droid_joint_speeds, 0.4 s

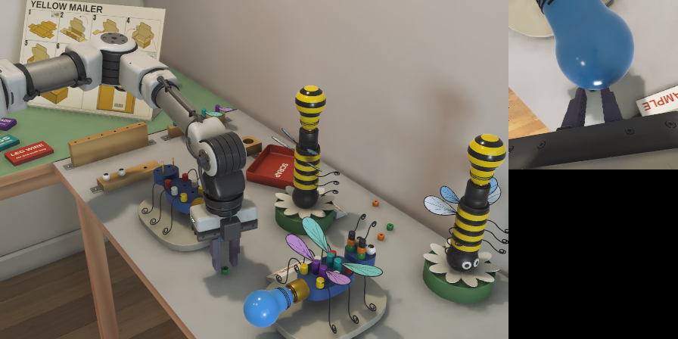R joints -20 88 101 112 -85 -80 12, 608 -268 789, -1 0 -100, 97 -26 -1, 22. Torso joints 614. Base. Camera 134 -984 1493, 52 69 -51, 80 -60 0

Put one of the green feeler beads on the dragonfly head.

[0.01, -0.04, 0.04, -0.02, 0.05, 0.02, 0.01, 0.80, 0.000, 0.000, 0.000, 0.000]
